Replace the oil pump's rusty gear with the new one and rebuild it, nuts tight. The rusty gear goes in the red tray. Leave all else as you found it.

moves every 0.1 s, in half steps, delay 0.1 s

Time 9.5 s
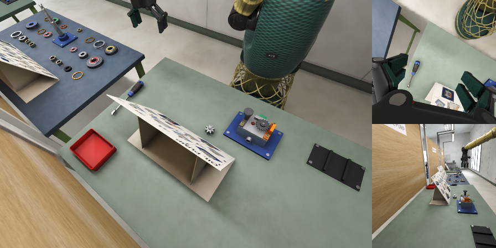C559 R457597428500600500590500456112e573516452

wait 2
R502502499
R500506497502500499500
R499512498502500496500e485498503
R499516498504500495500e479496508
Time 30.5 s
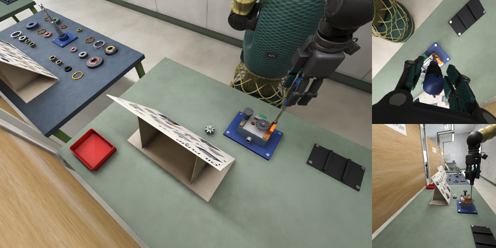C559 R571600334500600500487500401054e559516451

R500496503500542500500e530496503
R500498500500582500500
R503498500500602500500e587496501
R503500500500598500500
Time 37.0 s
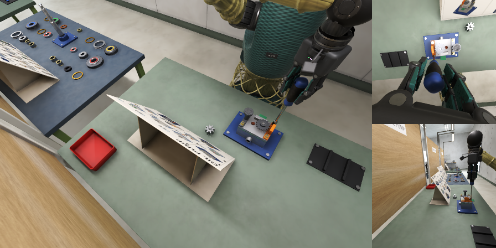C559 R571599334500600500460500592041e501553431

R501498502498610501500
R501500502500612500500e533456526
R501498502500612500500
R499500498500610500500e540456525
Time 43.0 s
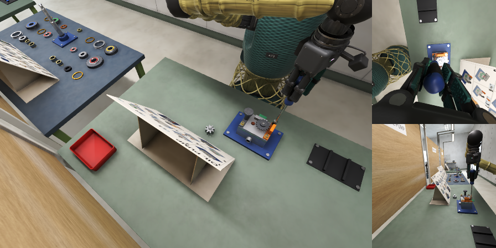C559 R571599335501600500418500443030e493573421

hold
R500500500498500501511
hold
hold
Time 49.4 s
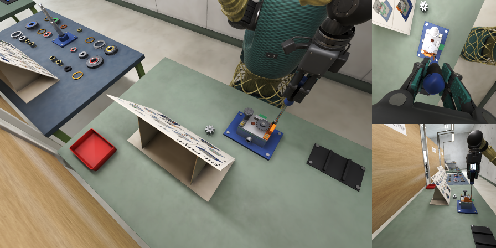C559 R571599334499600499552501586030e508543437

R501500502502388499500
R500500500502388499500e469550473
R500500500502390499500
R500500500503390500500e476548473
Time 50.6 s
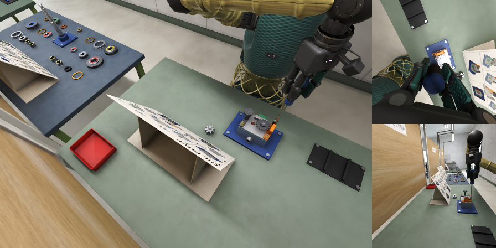C559 R571599335501600499406500466030e494571422

R500500500498472501500
hold
hold
hold
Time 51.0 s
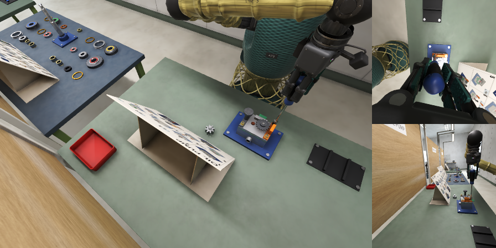C559 R571599335501600500421501439030e493574420

hold
hold
hold
R499498498
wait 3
R500498500500500503511
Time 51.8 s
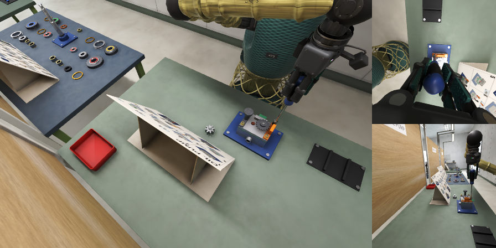C559 R571599334501600500421501439030e493574420

hold
hold
R501500502
hold
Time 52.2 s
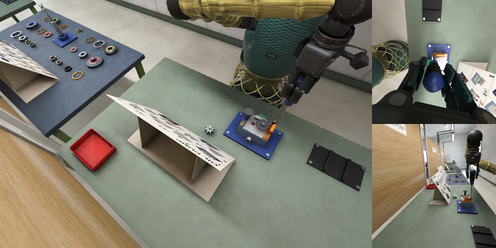C559 R571599334500600500421500439041e493574420

R500496500
R500494500500516500500
R501496502499556498500e503480510
R503500500499590498500
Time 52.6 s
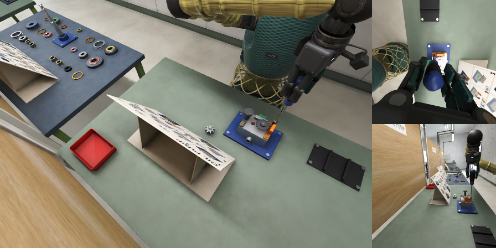C559 R571598334500600500415500447041e494573421

R500500500500604500500e508464519
R500498500500606500500
R502500499500608500500e512462521
R501500502500608500500
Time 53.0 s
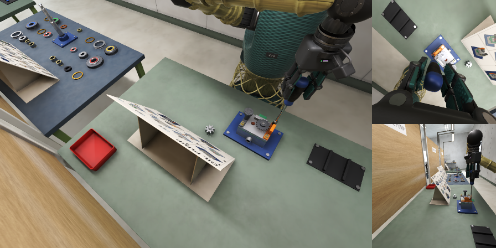C559 R571598334500600500402500522041e495565425

R500500500500610500500e516462523
R500498500500610500500
R500500500500610500500e522458524
R503498500500610500500
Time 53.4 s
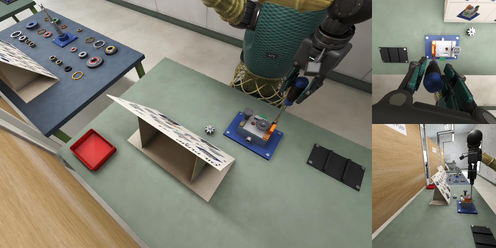C559 R571598334500600500450500587041e499557429

R501498502499610498500e525458524
R500498500498610501500
R500500500500610500500e532458524
R503500500500610500500
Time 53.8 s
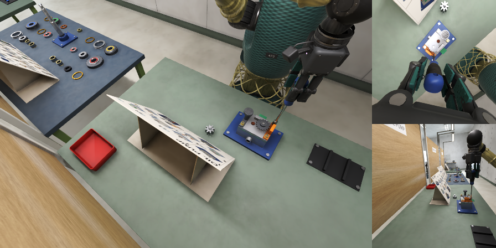C559 R571598334500600500531500595041e505547435

R500500500500610500500e537456525
R500498500500610500500
R500500500500610500500e546456523
R500500500500610500500
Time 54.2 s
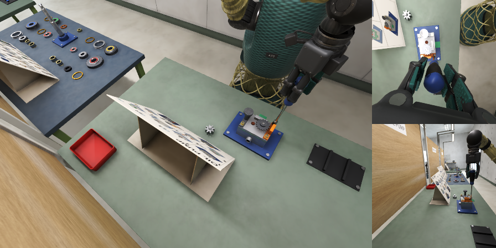C559 R571598334500600500591500541041e514537440

R500500500500610500500e556458524
R500498500498610501500e560460521
R503498500500610500500
R501498502500610500500e571462520
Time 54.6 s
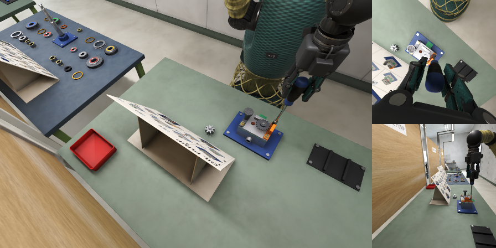C559 R571598334500600500592500460041e526528445

R500500500501610502500
R500500500500610500500e578468516
R500500500500610500500
R500500500500610500500e585476513
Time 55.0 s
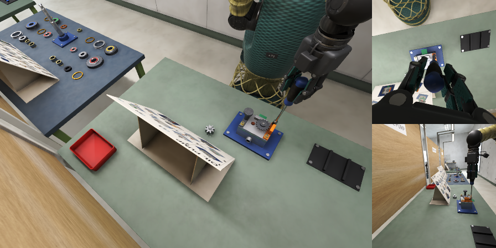C559 R571598334501600500532500405041e542520450

R502500499501610502500
R500500500501610502500e592486508
R501500502498610501500
R498500501498600501500e582496505
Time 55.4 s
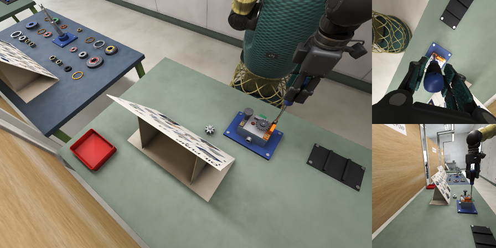C559 R571598334501600500451500413041e561516452

R500498500501560502500
hold
hold
R501500502500498500460
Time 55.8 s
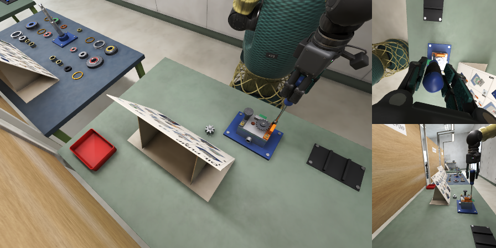C559 R571598334500600500423500436041e573516452

R503500500500500500460
R500500500500500500462
R500500500
hold
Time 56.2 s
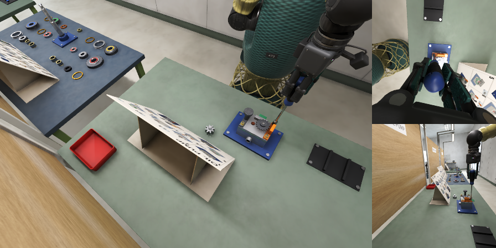C559 R571598334500600500423500436031e573516452

R500500500498472501500
R500500500500428500500
R499500498499402498500e410504498
R499500498500394497500
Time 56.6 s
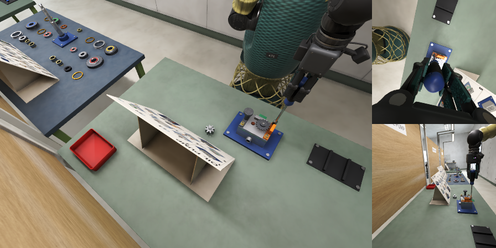C559 R571598334499600500450499414031e568516452

R500500500500392497500e401514492
R503500500500394497500
R501500502500394497500e409526489
R501500502500394497500
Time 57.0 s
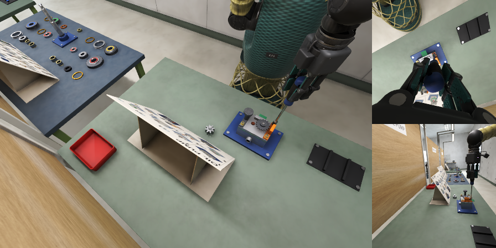C559 R571598334499600499527500404030e548518451

R498498501503394498500e416534482
R500498500503394498500
R500500503502394499500e425538478
R500500503502394499500
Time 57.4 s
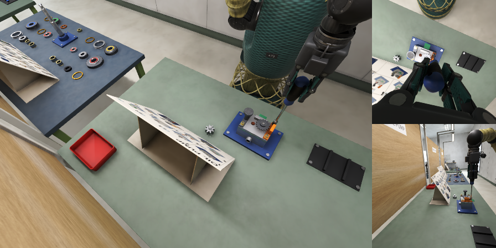C559 R571598334500600499588500453030e531525447

R498500501502394499500
R500500500503394500500e444546474
R500500500501394502500
R500500500501394502500e451546473
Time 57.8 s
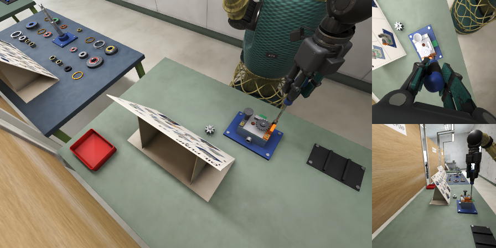C559 R571598334500600499595500531030e517534442

R500500500501394502500
R500500500500392500500e460544475
R500500500500392500500
R500500500500394500500e465546476
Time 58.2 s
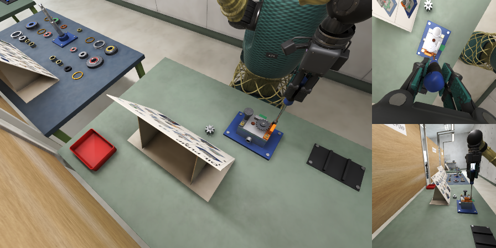C559 R571598334500600499543501590030e508543437

R500500500500394500500
R500500500500394500500e471546474
R501500502500394500500
R501500502501394502500e478544476
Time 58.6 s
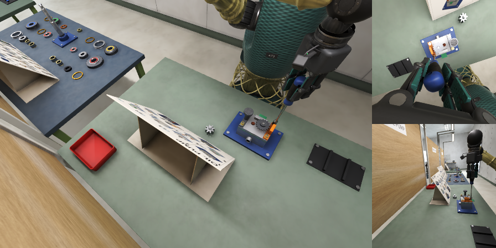C559 R571598334500600499465501594030e501553432

R500500500501392502500
R500500500501392502500e483542476
R500500500501394502500
R498500501501394502500e488538477
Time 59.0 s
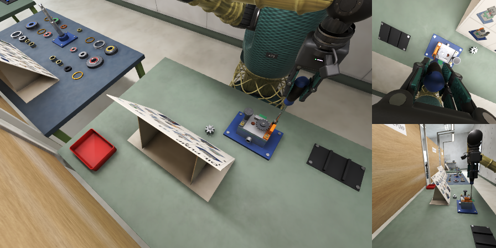C559 R571598334501600499408501540030e496562427

R500500500500394503500
R500500500500394503500e494536477
R500500500500420503500
R500500500500464503500
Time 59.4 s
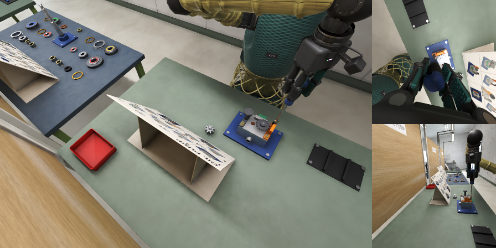C559 R571598335501600500407501464030e494571422

hold
R500500500
hold
R499500498500504503500
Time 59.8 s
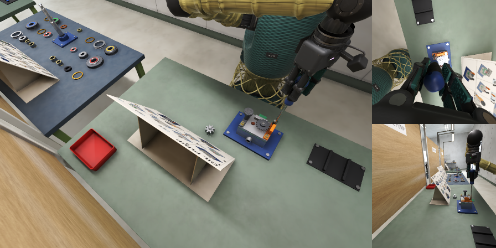C559 R571598335501600500410501456030e493572421

R500500500500510503500
R500488500500510503500
R500470500
R498448501500518503500e516474506
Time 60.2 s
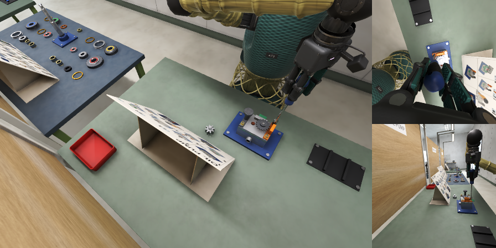C559 R571597334501600500408501461030e494571422

R495428503500544503500e529440523
R490432503500570500500e532422538
R488448504499588498500
R484472502498596501500
